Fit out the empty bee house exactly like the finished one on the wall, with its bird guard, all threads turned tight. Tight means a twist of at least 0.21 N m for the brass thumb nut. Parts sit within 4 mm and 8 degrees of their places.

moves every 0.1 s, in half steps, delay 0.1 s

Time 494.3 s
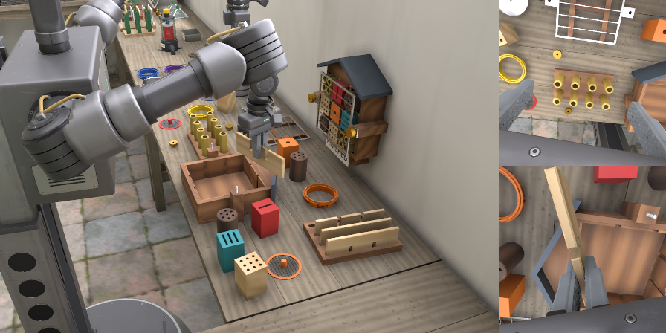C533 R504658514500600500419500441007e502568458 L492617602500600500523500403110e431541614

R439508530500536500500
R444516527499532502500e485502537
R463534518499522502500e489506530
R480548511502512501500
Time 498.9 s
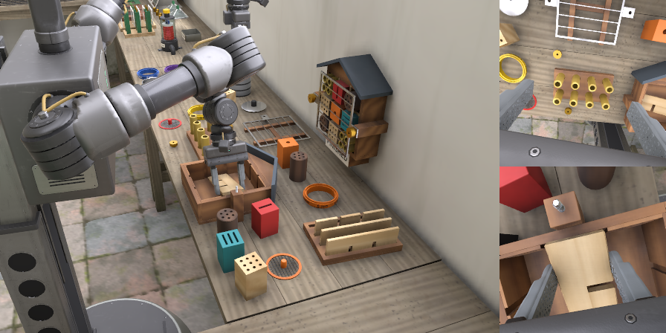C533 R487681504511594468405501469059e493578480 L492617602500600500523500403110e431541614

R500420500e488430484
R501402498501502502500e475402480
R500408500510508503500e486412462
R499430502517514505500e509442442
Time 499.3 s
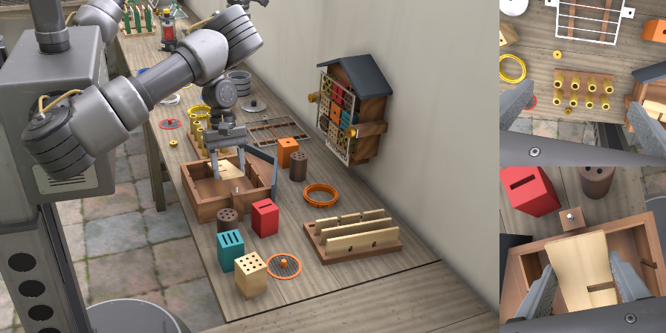C533 R488664505510595470405501470059e490561474 L492617602500600500523500403110e431541614

R503456503525518507500
R506476502528522511500 L504500495500502500496
R505488504528524512500 L504500480500506500500
R503490505528524512500 L505500462500514500487
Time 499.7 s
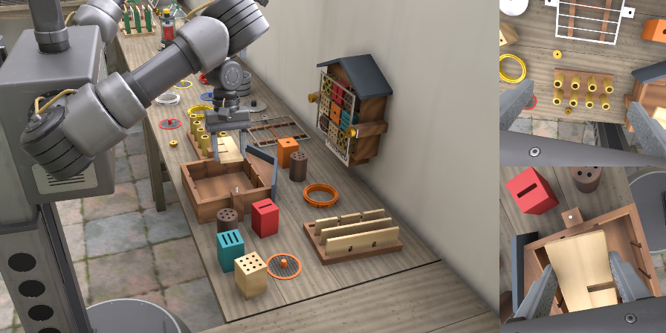C533 R488656505503599484402500482059e495557463 L492617602500600500523500403110e431541614

R503490505529524513500 L510502438500524500500
R503490503529524513500 L514502419500532500478
R503492503526524516500 L518502407500536500500
R503492503526524518500 L517502403500538500490e533486453
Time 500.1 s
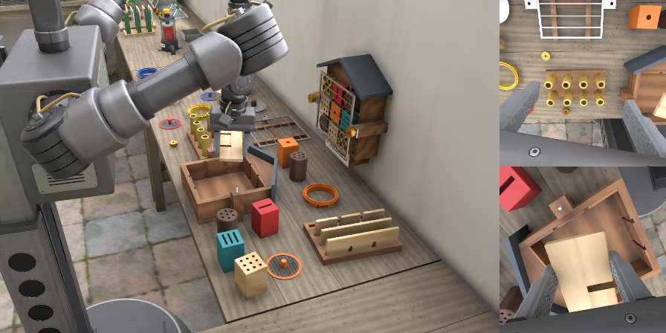C533 R488654506492600505400492499059e503561446 L494617590500600500507500400089e436540610

R503492505526524518500 L516502405500538500500e533484447
R503492505526524518500 L516502407500538500491
R503492505525522520500 L516502407498536499500
R503492505525522522500 L516502407498536499491
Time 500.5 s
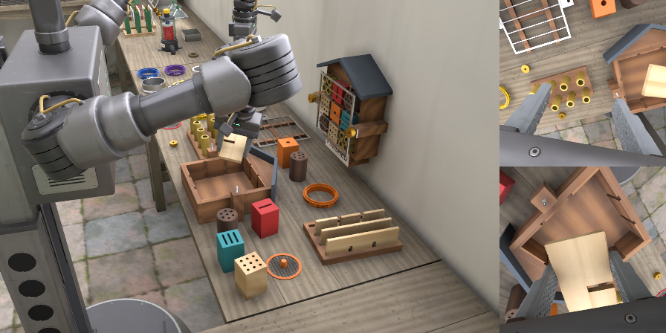C533 R489652507481594528404476515059e509571426 L498618567500600501475501403070e445537596

R505492506522522523500 L516502407500538500500
R503492503522520523500e506544437 L516502407500536500491e533490433
R503494503522520523500e502546438 L516502407500536500500e530492430
R503492503524520526500 L516502407498538499491e528496429
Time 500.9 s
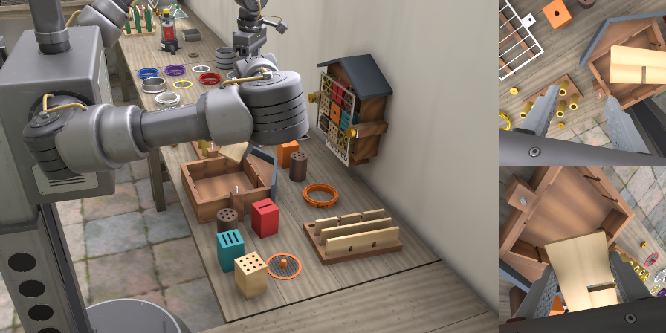C533 R490650508472584547413457524059e510581412 L502618547500600500450500413052e452535582

R503492503523518528500 L516502407498538499500
R505492504521518527500 L517502409500536500491
R503492503519516529500 L515502408500536500500
R503492503520516529500 L514502412500534500496
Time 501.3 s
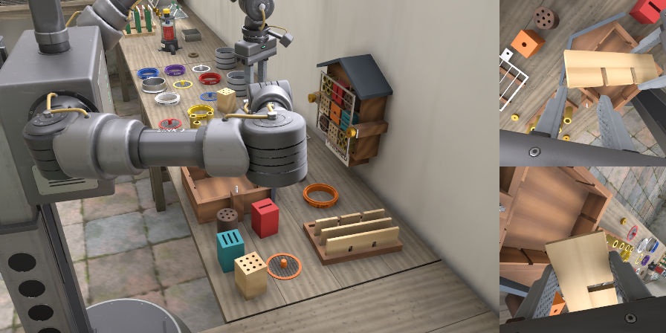C533 R491649509464568564428436527059e510593401 L505619527500600500428500430034e458536566

R504492501520514531500 L511502434500526500500
R504492501520514531500 L507502456498524499500
R505492504520512531500 L504500480498546499500e494490477
R505492504519512533500 L501500496498572499500e486482483
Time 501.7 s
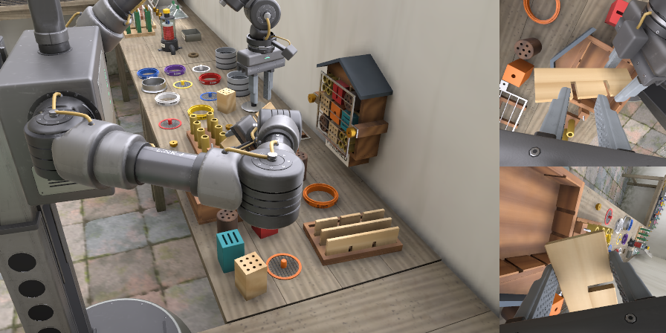C533 R492647509458549576447418523059e507605393 L508619514500600500414500448030e459536556

R504490501517510532500 L499498502500586500500
R504490499517510532500 L498498499500590500500
R504490499519508533500 L498498499500590500500
R506492500519506535500 L500500500500590500500
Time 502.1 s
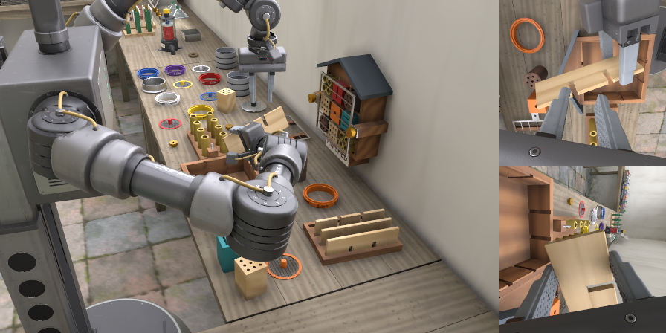C533 R493645510455528585470406515059e504617389 L508619514500600500400500509030e456532553

R506492502519504535500 L500500500500592500500
R504492499517504532500e485546495 L500500500498590499500e483484487
R502494499513502525500 L499500502498590499500e490490493
R502496499507500517500 L499498502500584500500
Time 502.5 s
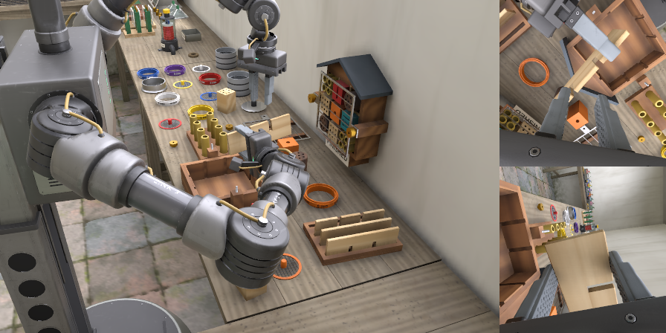C533 R494643510453507588492400504059e501625387 L508619514500600500422500563030e454530551

R502498501503500509500 L499500502500552500500
L500500500500520500500
R500500500
hold
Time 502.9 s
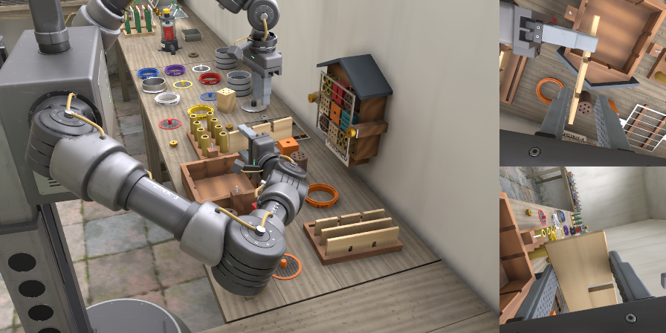C533 R495643509453500588500400500059e500628387 L508619514500600500453500589030e453529550

L500502500500500500497
L500516500
L500536500500500500496
L500560500e538538520
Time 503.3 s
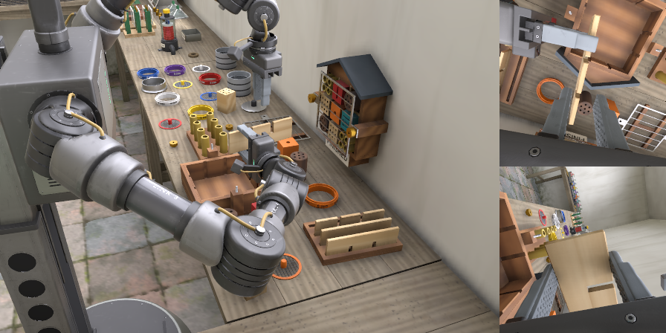C533 R495643509453500588500400500059e500628387 L508621514500600500454500589023e455531550

L502578499
L502582501
L500570500
L498552499
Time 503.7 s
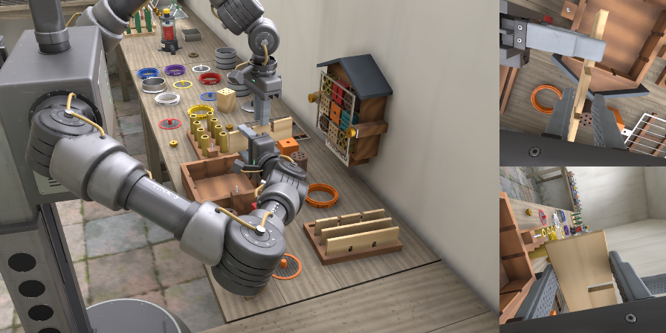C533 R495643509453500588500400501059e500628387 L508637514499600500453500589023e463540553

L498538499
L500520500e512516508
hold
hold
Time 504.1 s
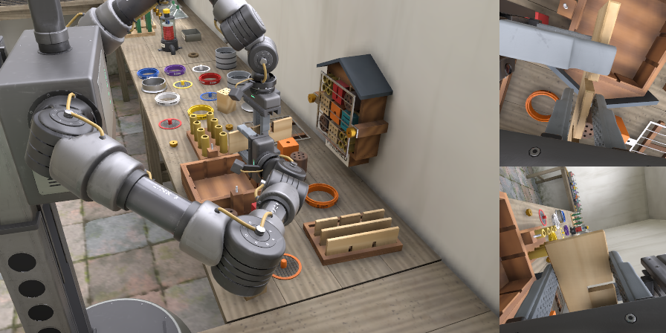C533 R495643509453500588500400500059e500628387 L508644514500600500453500588023e466544554

hold
hold
hold
L500500500500500500477
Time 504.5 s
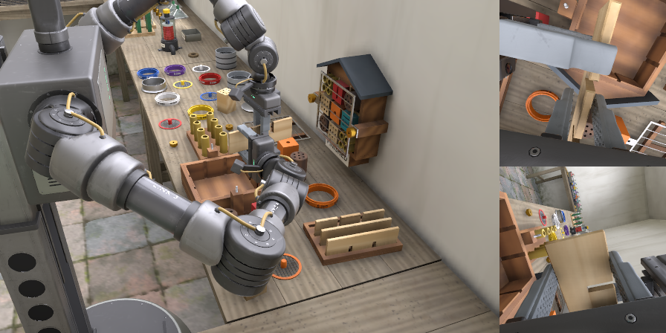C533 R495643509453500588500400500059e500628387 L508644514500600500453500589023e466544554

hold
hold
hold
hold
hold
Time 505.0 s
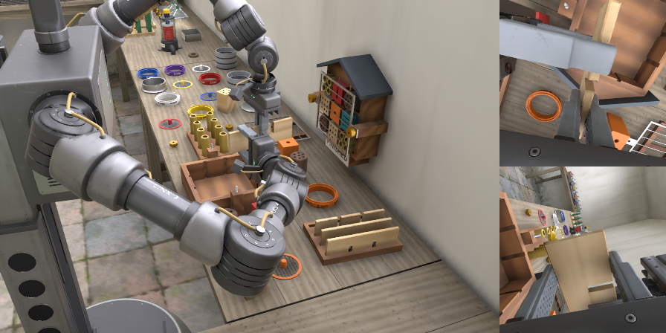C533 R495643509453500588501400500059e500628387 L508644514500600500453500589007e466544554

hold
hold
R499500502500500500519
hold
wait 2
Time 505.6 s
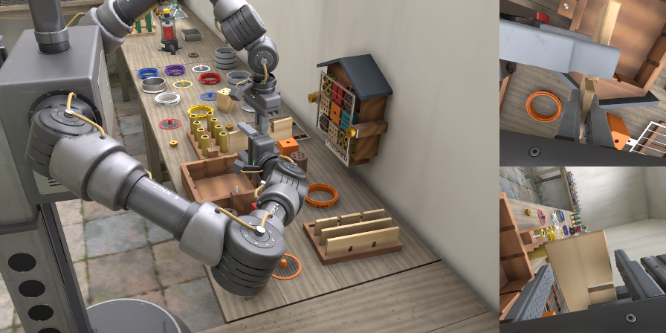C533 R495643509453500588501400500078e500629387 L508644514500600500453500589007e466544554

R503498489
R513498471
R530502449497500495500
R549506429495500490500
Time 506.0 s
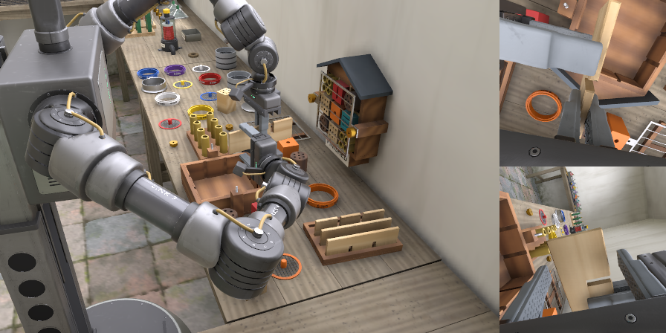C533 R498643504453501588499400501078e498627383 L508644514500600500453500588007e466544554

R558510432488498484494 L498500501501496498500
R558514453480498475500 L495504503501488498500
R552516474475498472494 L490508505500478500500
R548518485476496470500 L485510508499470502500
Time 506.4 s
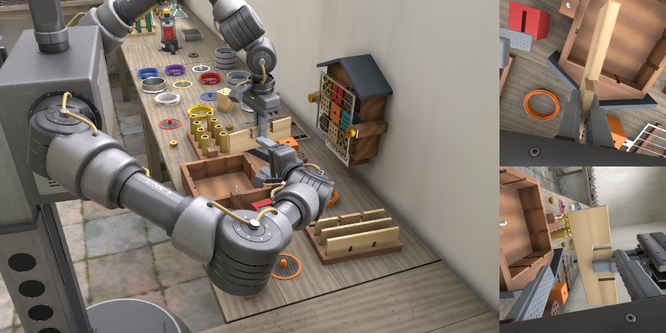C533 R510646492454520587483402513068e500615380 L507645514500600500446500584007e466545555

R547518491476494470496 L483512507500464500500
R547518489476494470500 L483512507500462500500
R545518489474494469496e523432534 L481512507500460500500
R546516487474494469500e518426537 L481514507500460500500
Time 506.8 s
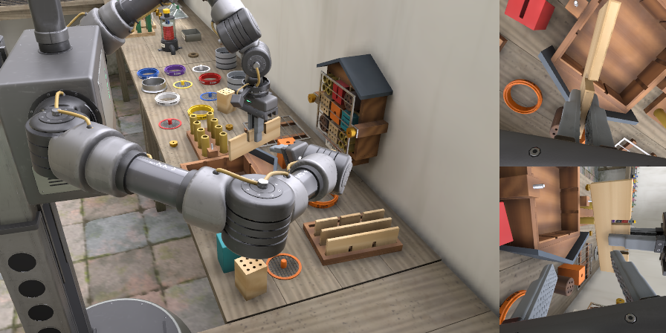C533 R520650490458544579461412529060e504602386 L503648516500600500425500566007e467547559

R545516489473492471496e518434543 L481514509500462500500
R548516487473492471500e514440550 L483512507500462500500
R548518487473490473496e515444555 L483514507500462500500
R548516485475490474500e511444553 L483512507500460500500
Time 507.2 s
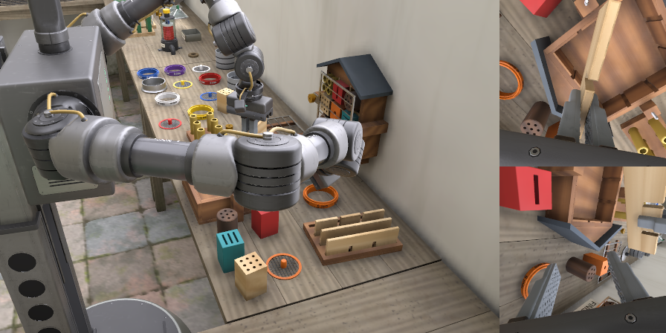C533 R530653487465566566442429541052e508589396 L500651517500600500409500542007e469549563

R548516485473488473496 L481512507500460500500
R548516485473488473500 L481512507500460500500
R548514487473488473496 L481514509500462500500e502506513
R546514485472486475500 L481514507500462500500
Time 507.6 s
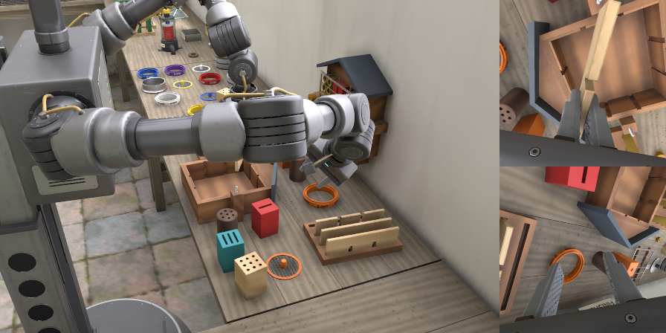C533 R541657484474584549427450547044e509578409 L496654519500600500401500513007e469552566

R546514485471486477496 L483512507500462500500
R549516483470486476500 L481516507500460500500
R548514485469486478496e500488577 L483520507498462499500
R548512485471486479500e502504578 L483526507500462500500
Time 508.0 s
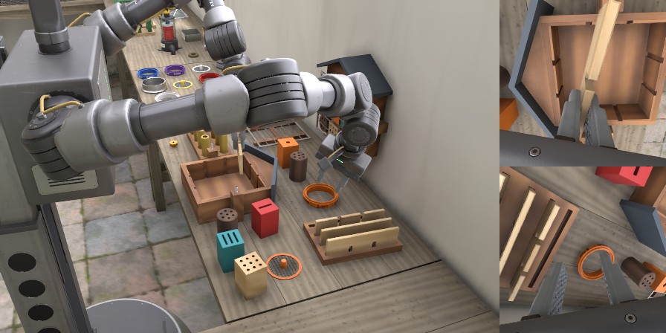C533 R551660480486595527415474546036e510573425 L492657520501600500401501484007e471555569

R548512485470484481496e499512579 L486534506500466500500
R547512483470484481500e498518583 L489546503500476500500
R540512485474486484500e496522574 L493550502500488500500
R530510490481492488500e496520555 L497546503500496500500
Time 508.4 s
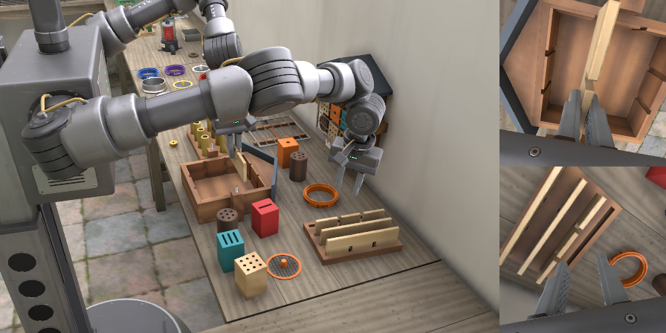C533 R561662477497600506408495539032e509576441 L490666521500600500406501466007e474561570

R516504494488496492500e497514539 L500532500
R505502497e498504514
R501500498498498499500e499500504
L498498499
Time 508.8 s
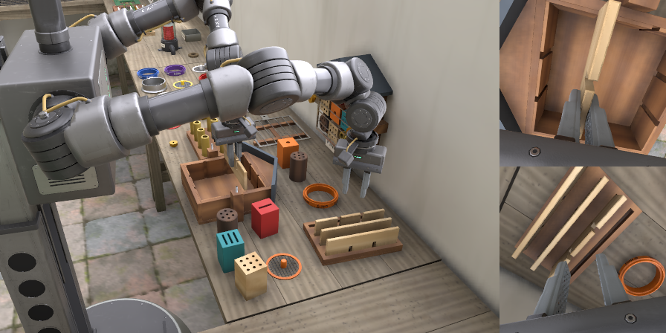C533 R564663476500600500407500537032e509578446 L490671521501600500406501466007e475565569

hold
hold
L500500500
L498502499
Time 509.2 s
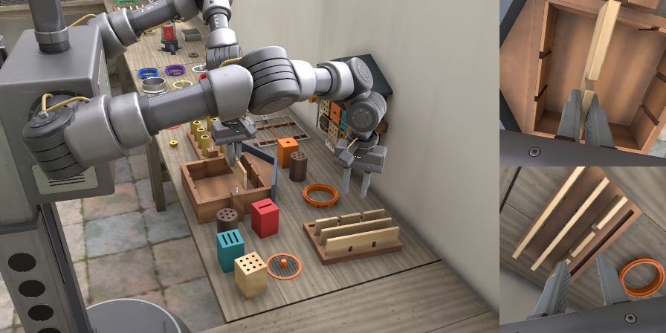C533 R564663476500600500407500537032e509578446 L490671521501600500406501466007e475565569

L498506499
L498508499
L500508500
L500506500
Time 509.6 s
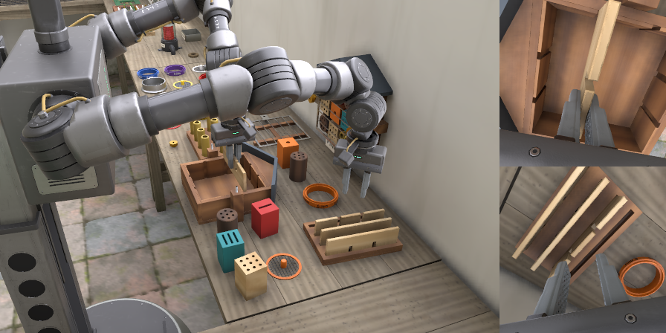C533 R564663476500600500407500537032e509578446 L490672521501600500406501466007e476566569

L500506500
hold
hold
hold
L498514499
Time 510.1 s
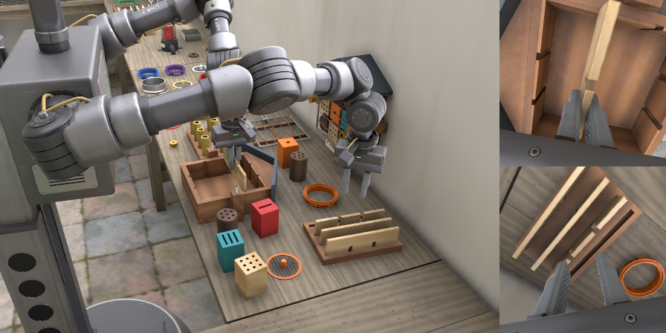C533 R564663476500600500407500537032e509578446 L490673521501600500406501466007e476567569

L498530499
L500546500
L500552500e513538491
L500548500e511532493
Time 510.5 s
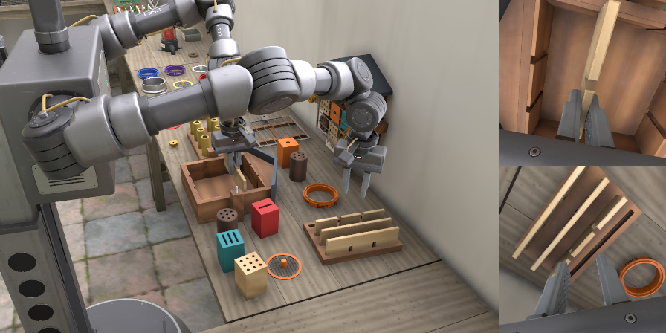C533 R564663476500600500407500537032e509578446 L490680521500600500406501466007e478573568

L500534500
L500516500
hold
hold
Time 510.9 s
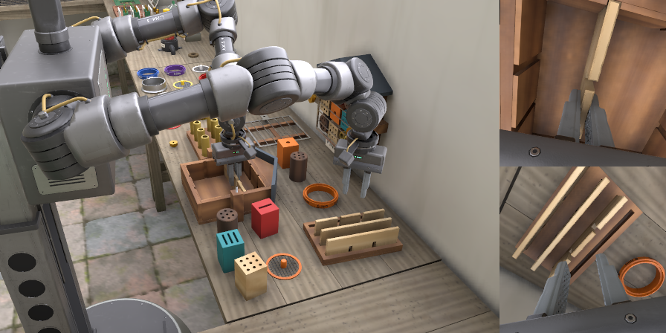C533 R564663476500600500407500537032e509578446 L490687521501600500406501466007e479577567

L498500499500500500515
hold
hold
hold
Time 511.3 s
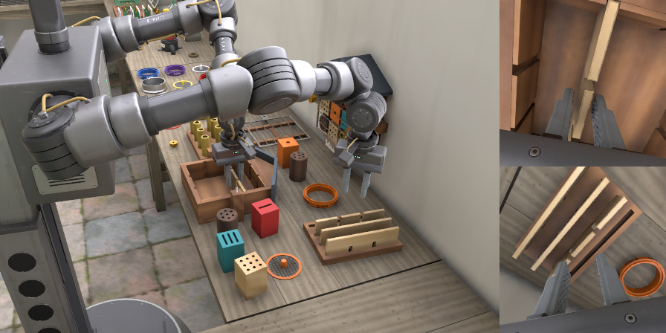C533 R564663476500600500407500537032e509578446 L489687521501600500406501466022e479577567

R500500500500502500500 L500496500
R500500500500508500500 L500478500
R498500499500514500500 L500456500
R498498501500524500500 L500430500
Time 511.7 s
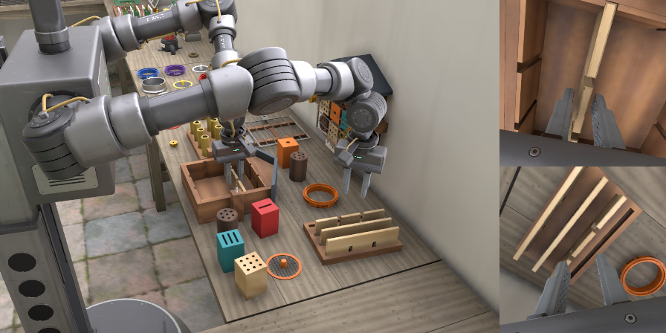C533 R564663476500600500409500542032e509579446 L490682521501600500406501466022e478574568

R498498501500532500500 L501408504500498500504e473428513
R500500500500536500500 L508406521500492500500e467428526
R500500500500538500500 L517420541499484502514e465440540
R500500500500538500500 L529456569499474502500
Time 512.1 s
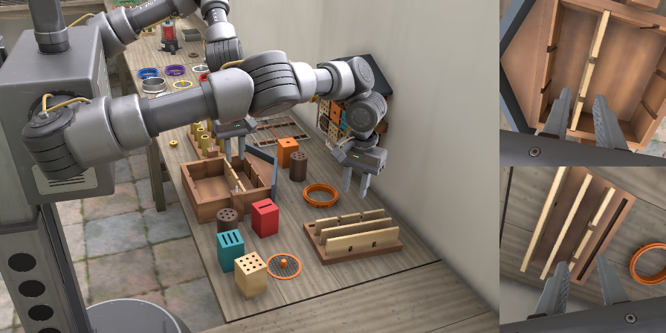C533 R563662476500600500423500564032e509580446 L491664525501600500408500461036e472559574

R500500500500538500500 L541484592500466500509
R502502501500536500500 L543500599500464500500
R499502502500536500500 L543500599500464500509
R500500500500536500500 L541500598502464501500
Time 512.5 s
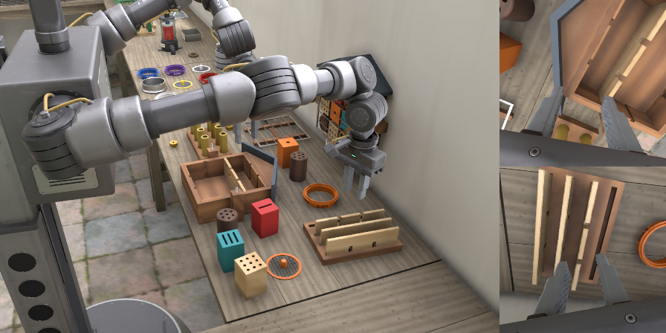C533 R564663476500600500443500582032e509582446 L500662546500600500421500439054e467560588

R499498498500538500500 L541500598500464500509
R500500500500536500500e500500500 L543500599500462500500e483524551
R500500500500534500500 L545500601500462500509e487526544
R500500500500526500500 L542500596502464501500e490524534
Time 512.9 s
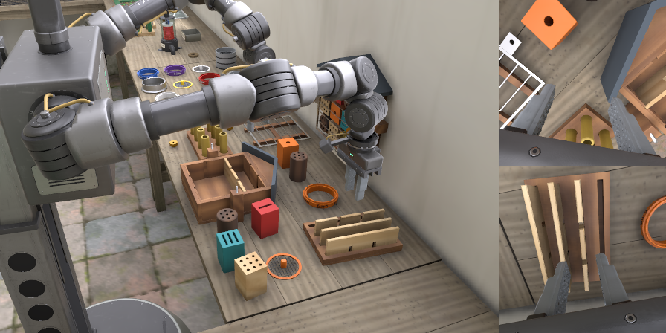C533 R564663476500600500467500594032e509583447 L509662567500600499441499419072e463565599

R500500500500518500500 L539500591502466499504e493530531
R500500500500510500500 L529500569501474498500e496526522
L519500548500482500500e499516510
R498498499 L510500522
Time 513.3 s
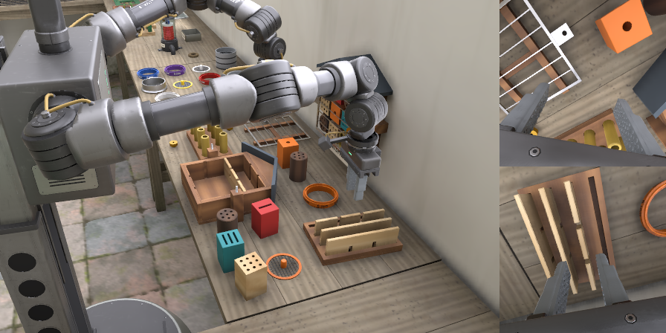C533 R564663476500600500476500597032e509584447 L516662582500600499458499409076e462570604

hold
L501498498
hold
hold
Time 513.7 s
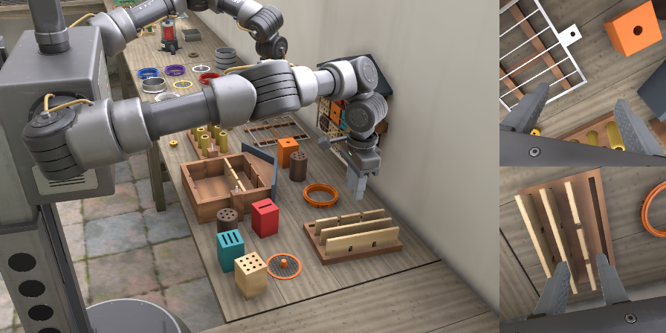C533 R564663476500600500476500597032e509583447 L517661583500600500459500409076e462570604

hold
R500516500500500500496
R500536500500500500491
R500562500
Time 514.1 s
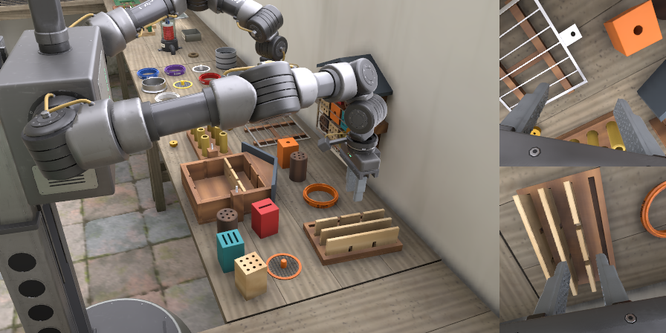C533 R564666476500600500476500597023e510586447 L516661583500600500459500409076e462570604

R500578500
R500580500
R500570500e501542504
R500556500
